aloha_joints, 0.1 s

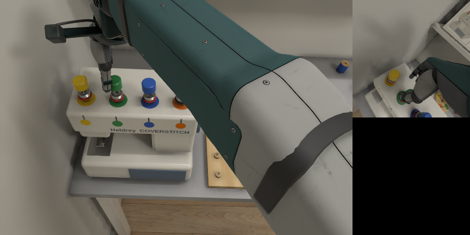R joints 12 24 70 56 18, 672 -105 294, -6 20 -98, 88 -44 -14, 31, tips 15 13 124, 15 75 125, 6 44 74. Torso joints 470. Base. Camera 318 71 687, 38 -43 -82, -71 -71 4
[0.211, 0.419, 1.222, 0.979, 0.318, 0.33, 0.015, 0.013, 0.124, 0.015, 0.075, 0.125, 0.006, 0.044, 0.074, 0.470, 0.000, 0.000, 0.000]

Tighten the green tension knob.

[0.231, 0.471, 1.143, 1.005, 0.315, 0.24, 0.015, 0.022, 0.124, 0.015, 0.074, 0.125, 0.006, 0.044, 0.074, 0.470, 0.000, 0.000, 0.000]
